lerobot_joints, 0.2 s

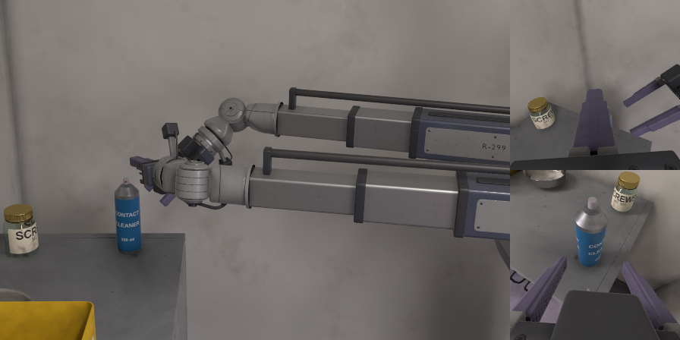R joints 17 111 135 41 -56 -57, 833 -278 115, 69 36 -63, 46 -89 0, 80. L joints -12 143 163 77 -48 -82, 863 -177 225, 51 -84 -16, -86 -52 0, 0. Torso joints 675. Camera 679 1317 796, -3 -93 -37, -100 3 1
{"right_j1.pos": 17.3, "right_j2.pos": 111.1, "right_j3.pos": 134.9, "right_j4.pos": 41.0, "right_j5.pos": -56.2, "right_j6.pos": -57.3, "right_grip.pos": 100, "left_j1.pos": -11.9, "left_j2.pos": 143.0, "left_j3.pos": 162.5, "left_j4.pos": 77.2, "left_j5.pos": -47.6, "left_j6.pos": -81.5, "left_grip.pos": 0, "t1.pos": 675.4}

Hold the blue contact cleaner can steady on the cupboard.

{"right_j1.pos": 17.2, "right_j2.pos": 110.8, "right_j3.pos": 134.7, "right_j4.pos": 41.0, "right_j5.pos": -56.1, "right_j6.pos": -57.3, "right_grip.pos": 100, "left_j1.pos": -11.9, "left_j2.pos": 142.8, "left_j3.pos": 162.3, "left_j4.pos": 77.9, "left_j5.pos": -47.5, "left_j6.pos": -82.0, "left_grip.pos": 0, "t1.pos": 647.2}
